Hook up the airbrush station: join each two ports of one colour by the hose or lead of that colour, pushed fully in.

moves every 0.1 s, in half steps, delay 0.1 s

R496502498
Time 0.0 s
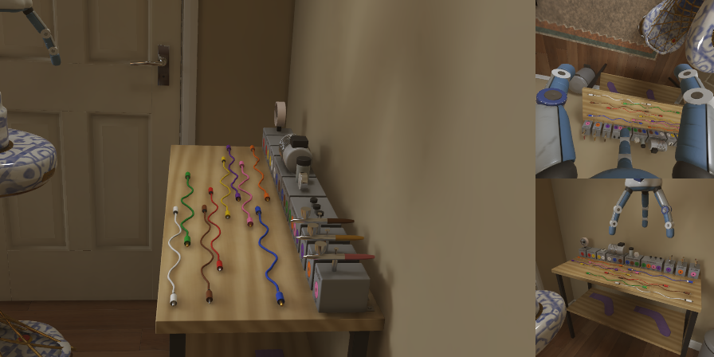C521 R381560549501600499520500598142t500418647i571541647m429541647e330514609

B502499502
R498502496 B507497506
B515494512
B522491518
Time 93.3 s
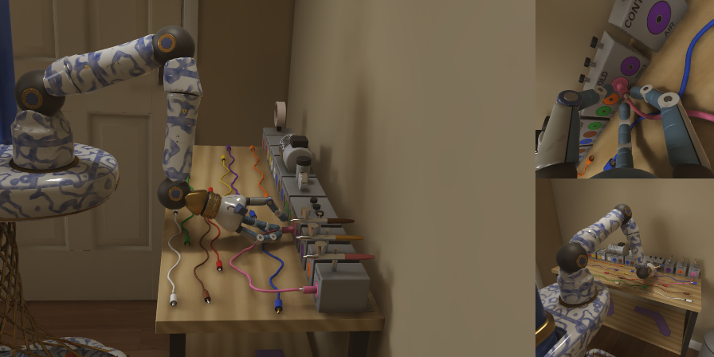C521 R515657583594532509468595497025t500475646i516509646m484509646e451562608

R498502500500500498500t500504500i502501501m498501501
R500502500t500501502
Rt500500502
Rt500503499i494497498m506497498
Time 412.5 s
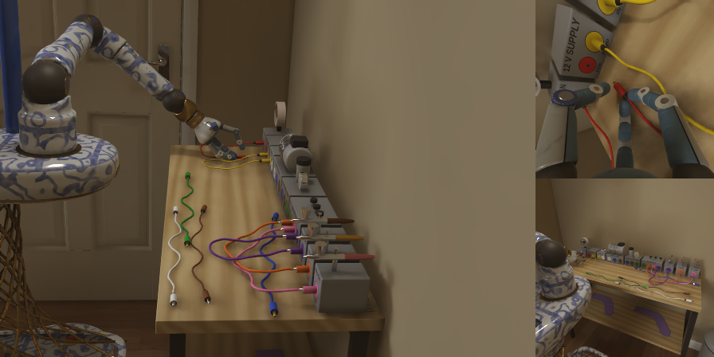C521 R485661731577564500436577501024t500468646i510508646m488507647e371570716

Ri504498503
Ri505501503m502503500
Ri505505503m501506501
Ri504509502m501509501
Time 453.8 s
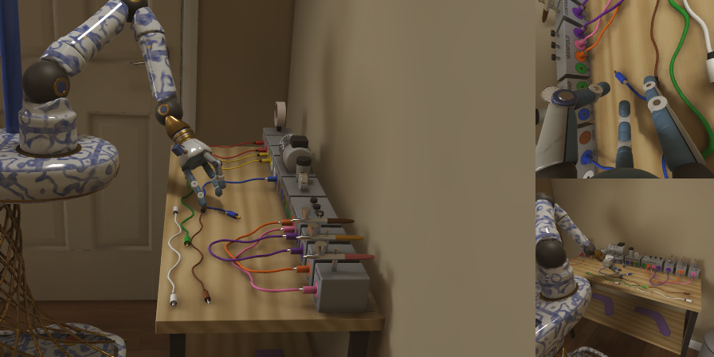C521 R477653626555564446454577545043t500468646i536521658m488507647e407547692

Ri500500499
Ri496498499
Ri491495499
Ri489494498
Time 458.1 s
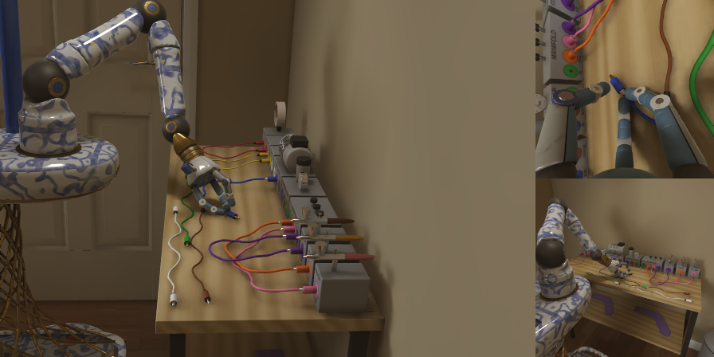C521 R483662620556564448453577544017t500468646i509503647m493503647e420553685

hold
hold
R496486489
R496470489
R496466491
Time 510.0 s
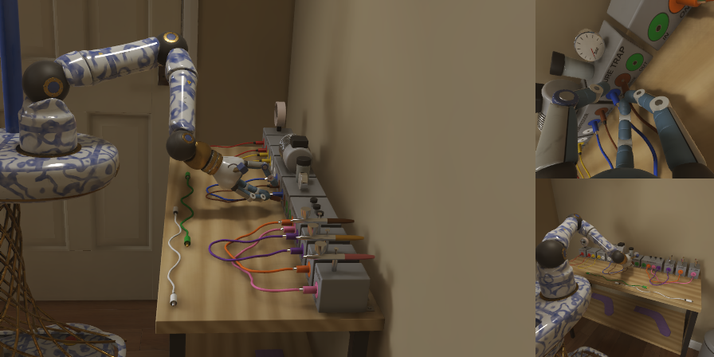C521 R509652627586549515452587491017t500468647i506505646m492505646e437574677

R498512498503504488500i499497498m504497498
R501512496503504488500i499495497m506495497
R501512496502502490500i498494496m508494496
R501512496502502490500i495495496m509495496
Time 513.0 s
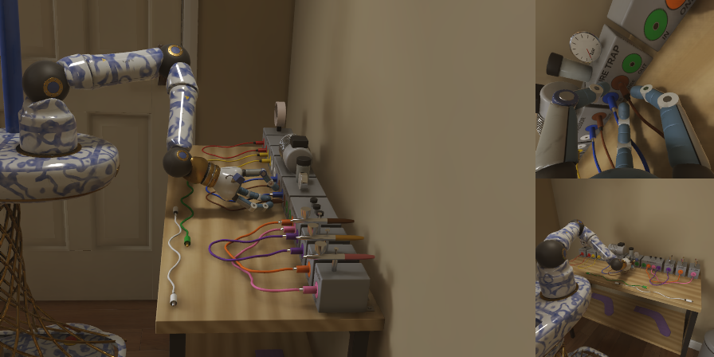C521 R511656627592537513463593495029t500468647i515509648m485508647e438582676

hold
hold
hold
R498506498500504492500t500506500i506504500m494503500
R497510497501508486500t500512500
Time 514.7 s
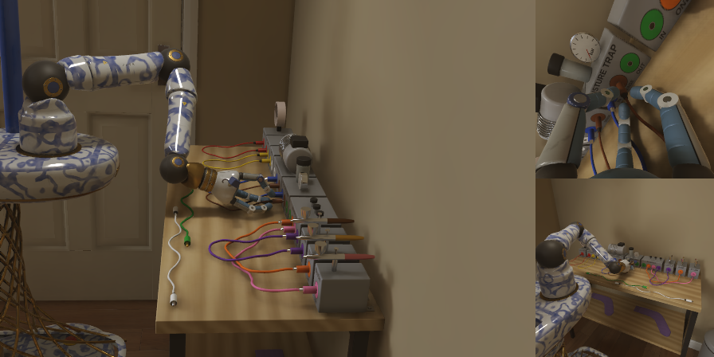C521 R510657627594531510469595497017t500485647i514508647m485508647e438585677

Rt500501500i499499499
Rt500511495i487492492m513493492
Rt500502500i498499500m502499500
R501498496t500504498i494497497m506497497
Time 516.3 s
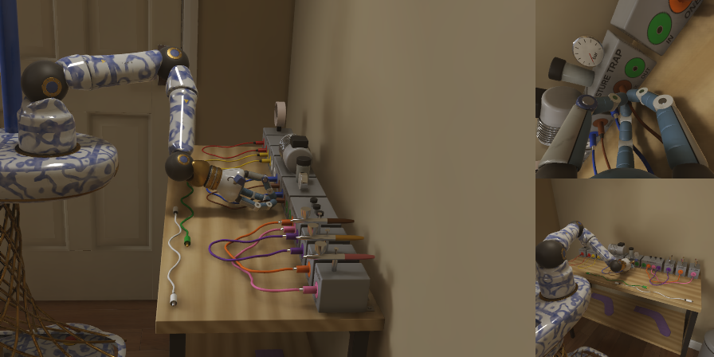C521 R513656627594532510468595497001t500497641i509507645m491508646e438584677

R526504502m515488491
R513506499t500498502i491493496m510491495
R498508498t500497503i493494497m508492496
R491508496t500498502i492494496m509492495
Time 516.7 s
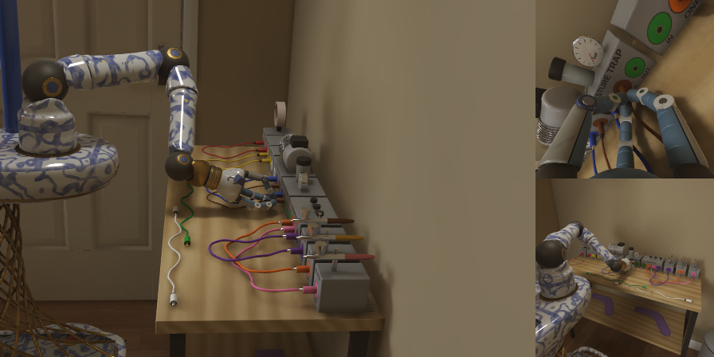C521 R513656627594532510468595497002t500496642i509506646m491507646e438584677

R489506496t500501500i490494495m511493494
Rt500503499i489494494m512493493
R495502497t500505497i488495493m513493492
Rt500507496i486495492m515493491
Rt500508496i485494491
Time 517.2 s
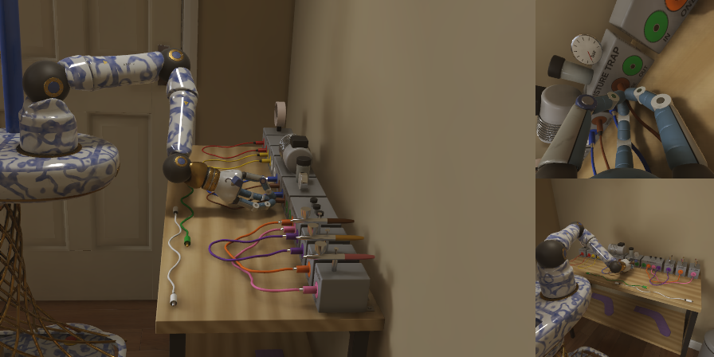C521 R512657627595531510469595497001t500493644i509503646m491503646e438585677

Rt500494500i504502500m498502500
Rt500481498i507504500m493504500
Rt500484494i509506499m491506499
Rt500478498i505503500
Rt500488503i499501501m499502501
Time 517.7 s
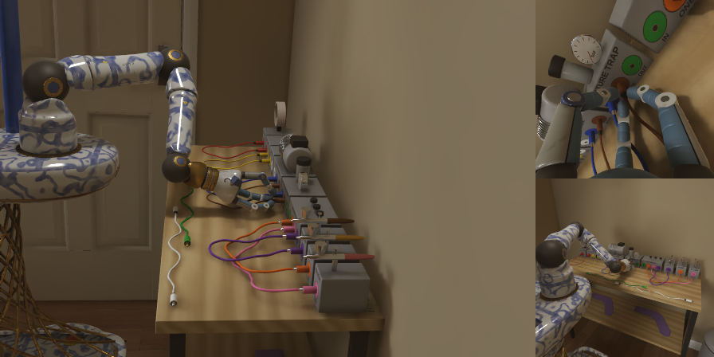C521 R512657627595531510469595497021t500477640i516507645m485506645e438584677

Rt500494506i496499502m503500502
hold
Ri497500500
Rm502500500
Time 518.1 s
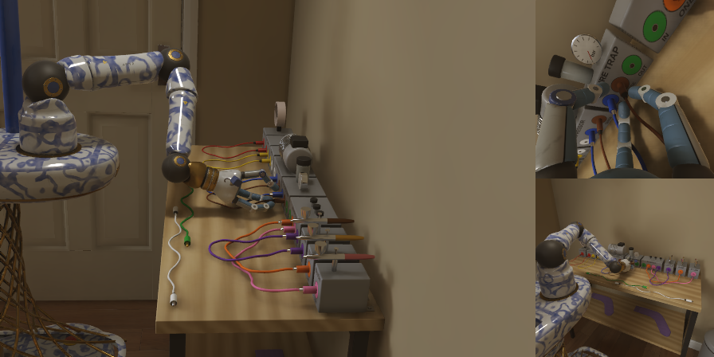C521 R511657627594531510469595497025t500468646i513506647m487507647e438585677

hold
hold
R498498498498500510500
R497494497498500520500
R495492497499500524500e478442518
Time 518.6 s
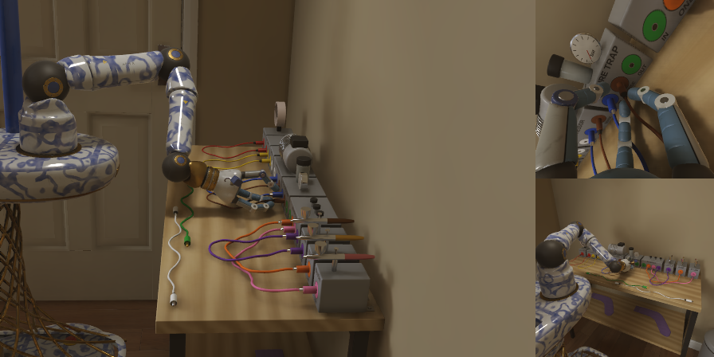C521 R512657627593534510466594496024t500468646i512507646m488507646e438583678

R495492497498500528500
R495492497496500530500
R495492497496500530500
R495492495496500526500
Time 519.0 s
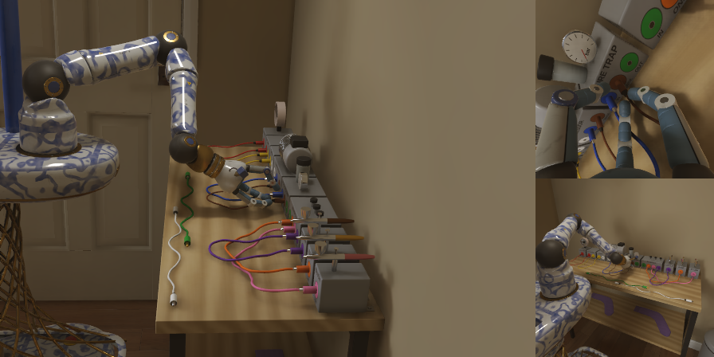C521 R510655627585552509448585495023t500468646i512507646m489507646e436571677

R497494495498500520500
hold
R498500498499500504500
hold
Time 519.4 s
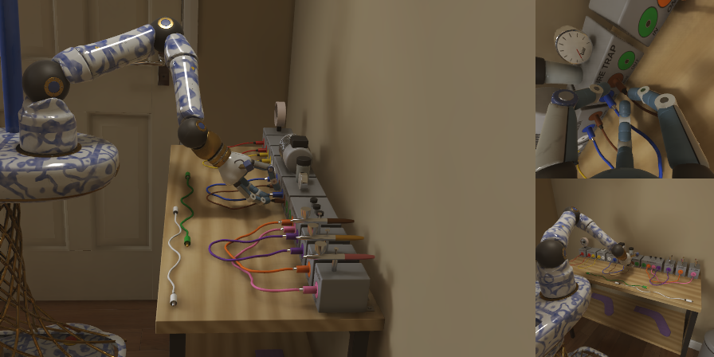C521 R510654627577564508437577493023t500468646i512507646m489507646e434564676

hold
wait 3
R497504497
hold
hold
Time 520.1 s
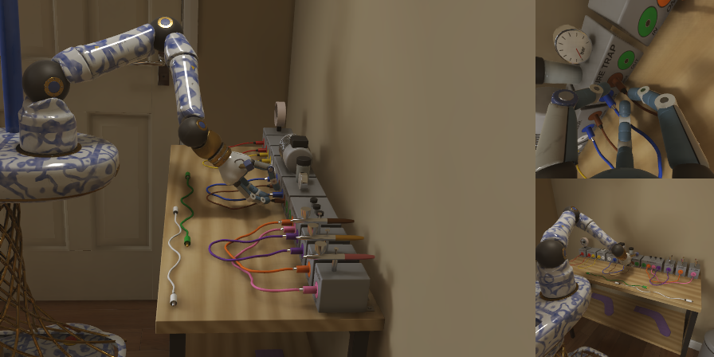C521 R510654627576564508436577493023t500468646i512507646m489507646e433564676

hold
R485482493502502500500
R470464485502506500500
R463468480500518500500
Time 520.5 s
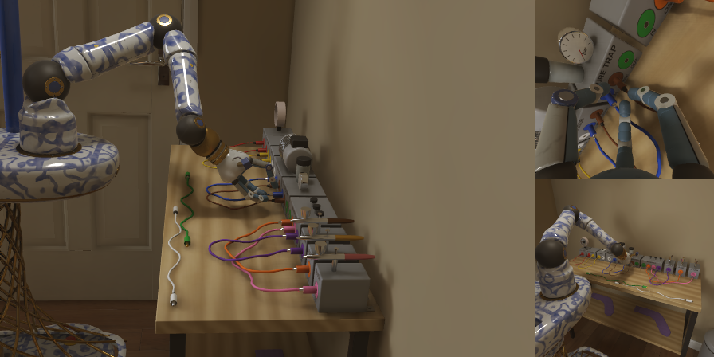C521 R508651626576564507436577494023t500468646i512507646m489507646e433562676

R462484477500530500500
R462494476500534500500
R463498472500536500500
R464500470498536502500
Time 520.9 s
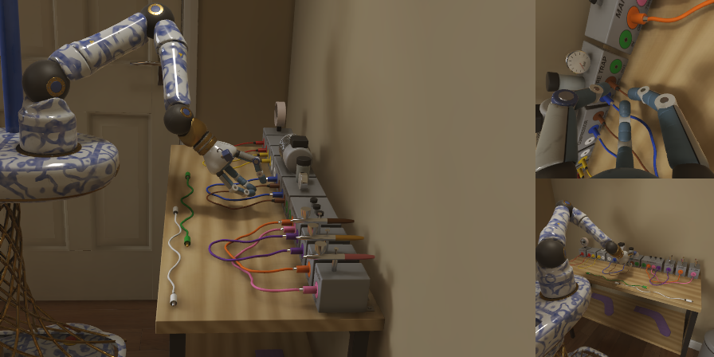C521 R500647621576564491436577508023t500468646i512507646m489507646e427556680

R464502470498536502500
R465502472500536500500
R463502472500538500500
R465502472498536500500
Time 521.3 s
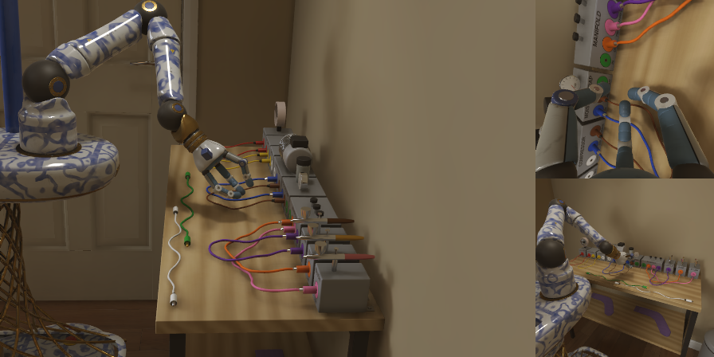C521 R492647615571564471441577525023t500468646i512507646m489507646e421554686

R466502470498536500500
R466502470500536502500
R466502470500536502500
R468502469498538500500
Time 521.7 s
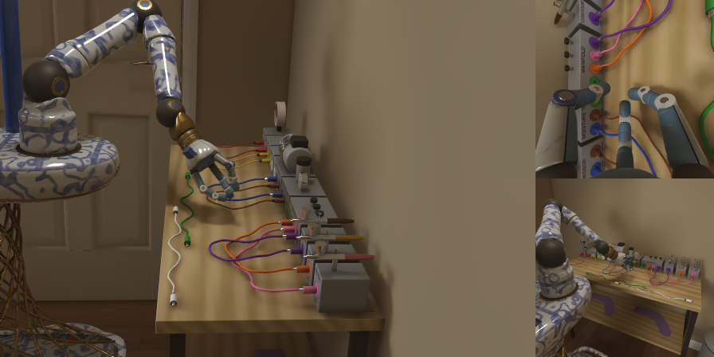C521 R484647609560564453450576540023t500468646i512507646m489507646e417554690

R467502470498538500500
R467504470500536500500
R466504468500536500500
R466506470500536502500
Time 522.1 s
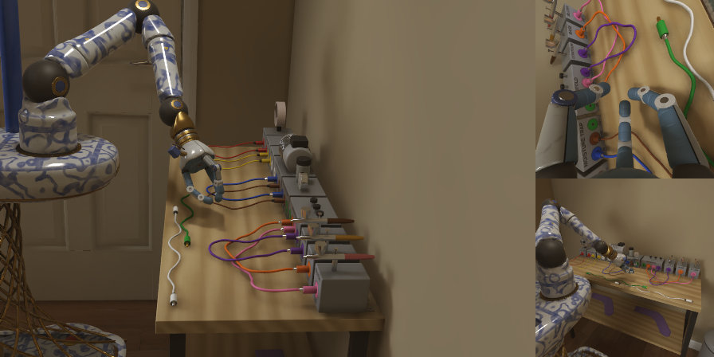C521 R476647603545564438463577552023t500468646i512507646m489507646e415554692

R467508472500536502500
R467510470500536500500
R468514469498536500500
R469516471498536500500
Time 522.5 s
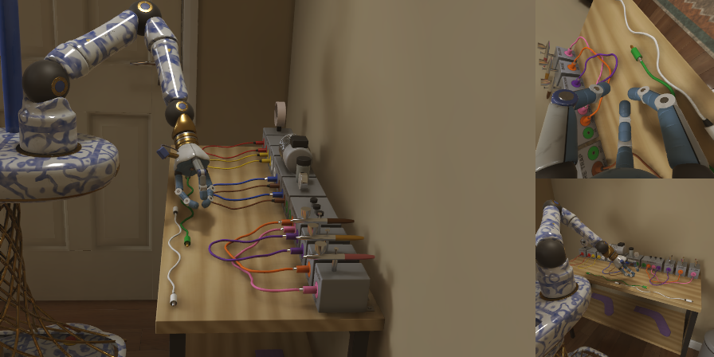C521 R469649597527564428478577560023t500468646i512507646m489507646e417556691

R471516473500534500500
R473516476502526502500
R478514479500518502500
R485510486500510500500
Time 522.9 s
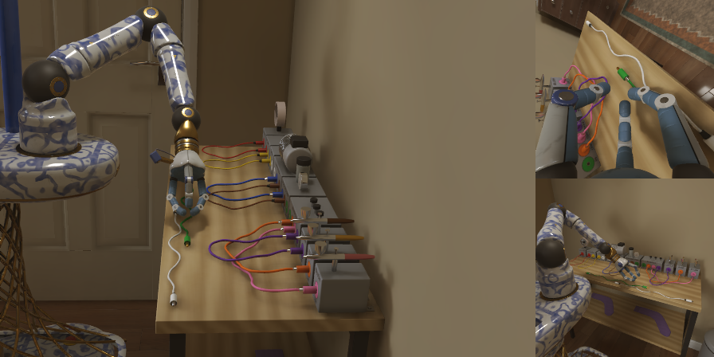C521 R462652592510564424492577564023t500468646i512507646m489507646e421559689

hold
hold
R499502496
R500502492
R501506476
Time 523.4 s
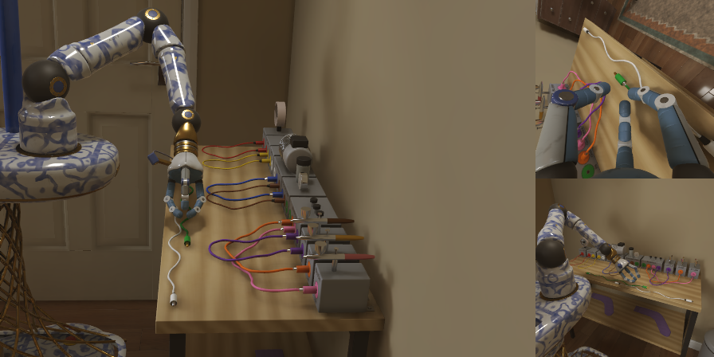C521 R461653591508564424494577564023t500468646i512507646m489507646e422560689

R505512460
R507514450
R507514448500502500500
R503520456
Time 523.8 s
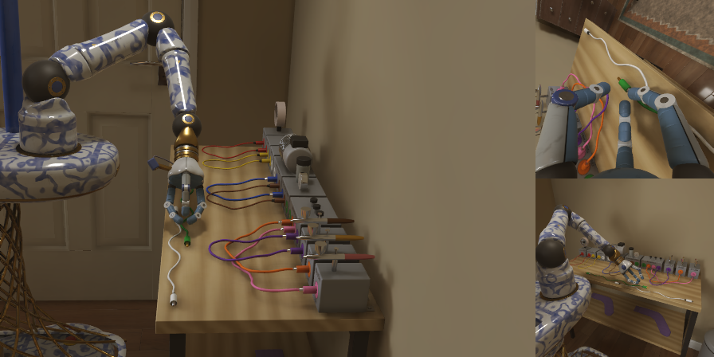C521 R462654584508564424493577564023t500468646i512507646m489507646e427562684

R503524468
R500524482
R502522492
R511514498502494500500
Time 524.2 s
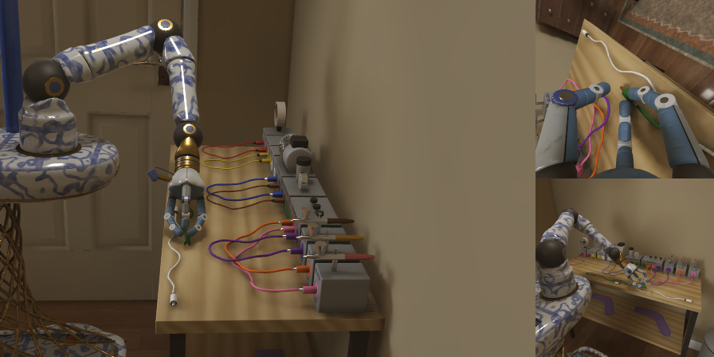C521 R463658578507564423494577564023t500468646i512507646m489506646e433566679

R518506500502486500500m500502501
R525502499500482498500
R524502501500482498500i499502501
R513500507i498503501
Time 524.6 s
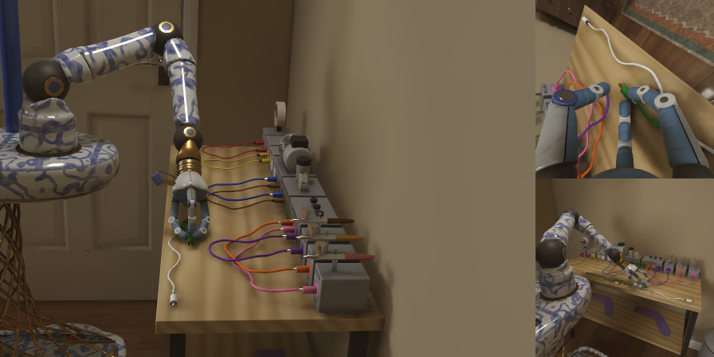C521 R467660578513564424489577563024t500468646i512506646m488507647e433567679

R499500512
R495504515i497503500m500500499
R495508515m500499499
R496512511i498501499m501499499
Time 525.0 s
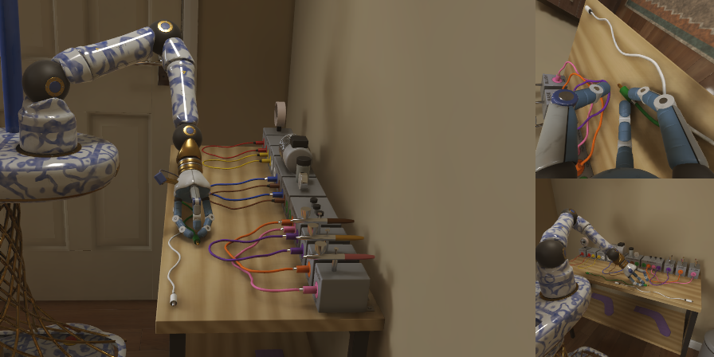C521 R468660581517564425486577563024t500468646i511508647m488507647e432567681

R496516507i499501498
R497514503i500499498m503502500
R498510500i502499500m501501500
Ri504500502
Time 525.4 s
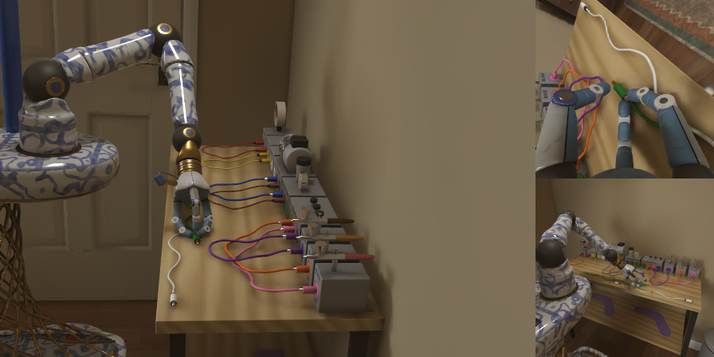C521 R468662584517564425486577563022t500468646i510506645m488506646e431569683

Ri505502503m500504501
Ri506505504m499507502
Ri506507505m499509503
Ri494501501m508502500
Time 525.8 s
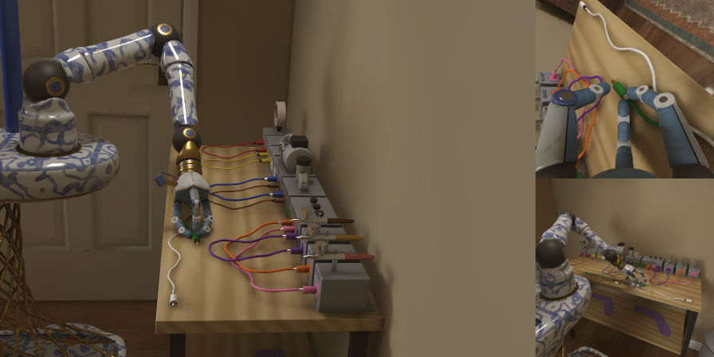C521 R468662584517564425486577563022t500468646i512504646m489505646e431569683

Ri486499498m515499497
Ri483499496m516498496
Rm519496492
Rm522495488
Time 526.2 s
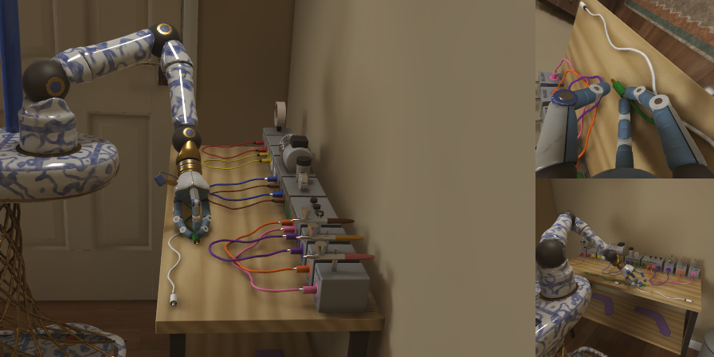C521 R468662584517564425486577563018t500468646i510503649m492504648e431569683

Rm522496487
Rm520498488
Rm519500489
Rm518501490
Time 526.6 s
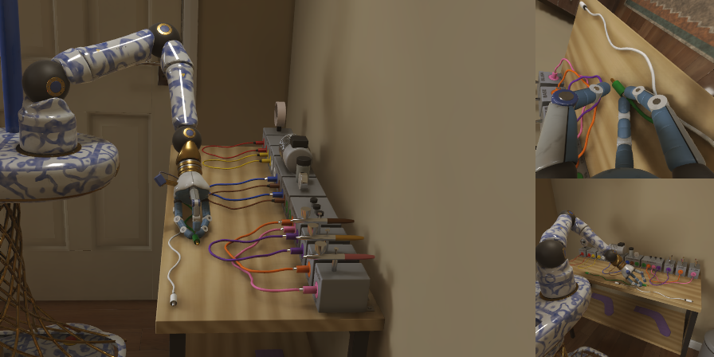C521 R468662584517564425486577563017t500468646i510502649m493503648e431569683

Rm518502490
hold
R499506494
hold
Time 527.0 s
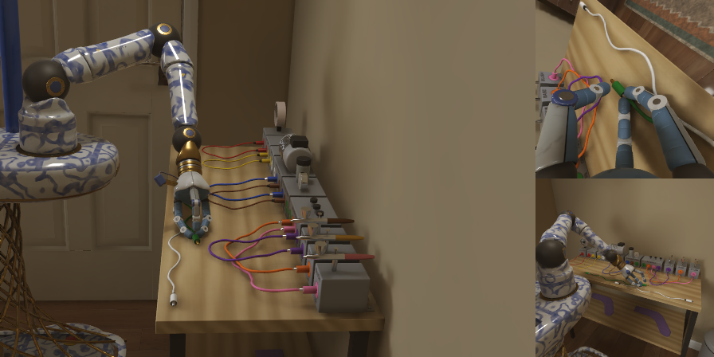C521 R468662584517564425486577563018t500468646i510502649m493504647e431569683

R499504494
R499488494
R499472496
R497466495m504496496
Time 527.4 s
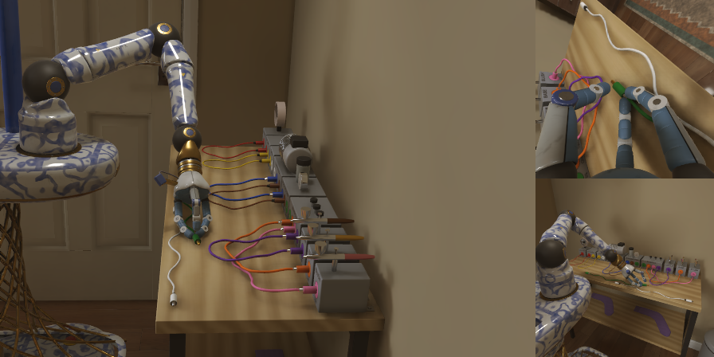C521 R468661584517564425486577563019t500468646i510504650m493506647e430568683

R497470495m507492493
R499484496m509490492
Rm514490489
Rm520491487
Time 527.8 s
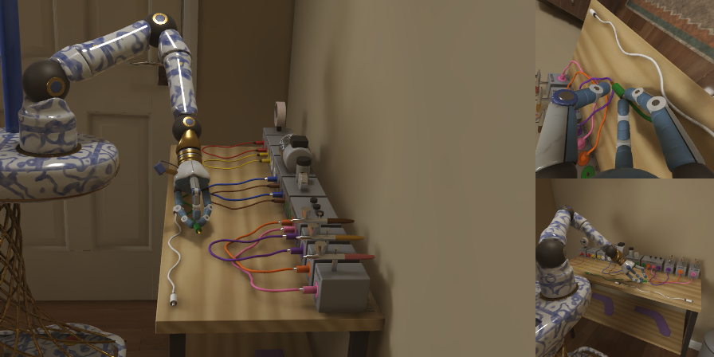C521 R468655584517564425486577563018t500468646i507503649m490502646e428562682

Rm522496487
hold
hold
Rm495507505
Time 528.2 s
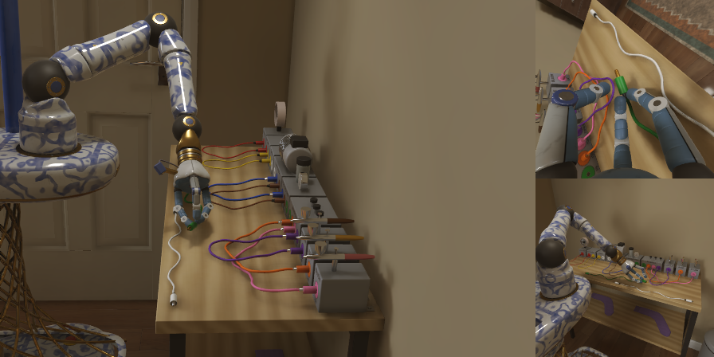C521 R468655584517564425486577563014t500468646i504507648m501495639e428562682

hold
hold
R504492501498496500500
R515478505496490499500
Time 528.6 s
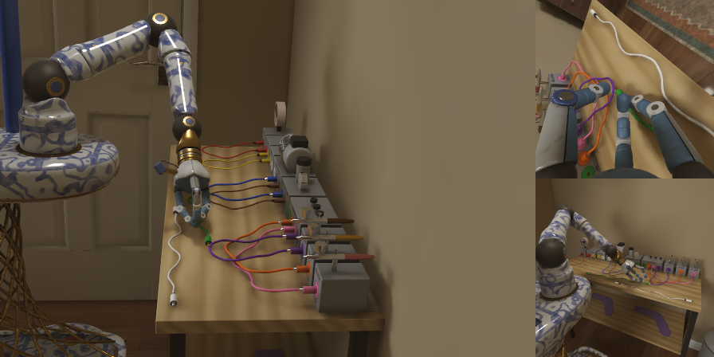C521 R468655584517564425486577563015t500468646i497509646m502496639e428562682

R518474510494480499500
R518482510494470499500
R518488510495464497500
R521492509495462497500e470522543
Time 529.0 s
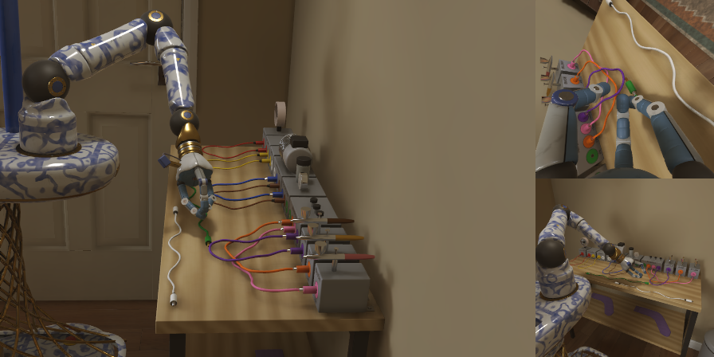C521 R472650586528561426478579557015t500468646i497510646m501496640e425561686

R521496509495462497500e476520534
R520500510497462497500e482520529
R520500510498462498500e484522527
R523502509500460498500e492520519
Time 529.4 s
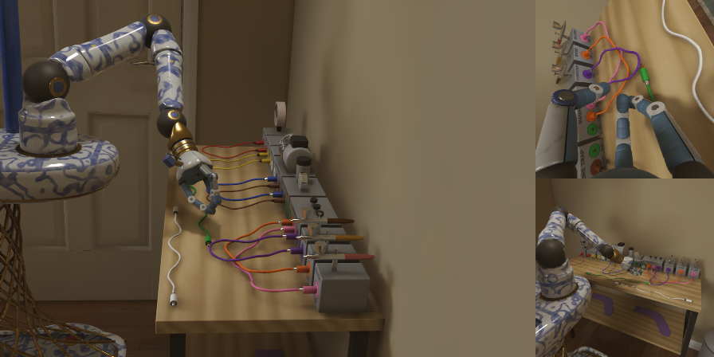C521 R478648590549558435465582546015t500468646i497510646m501496640e424564689

R523504509500460498500e497518512
R523504509500462498500
R523506509500462498500
R523506509500462498500
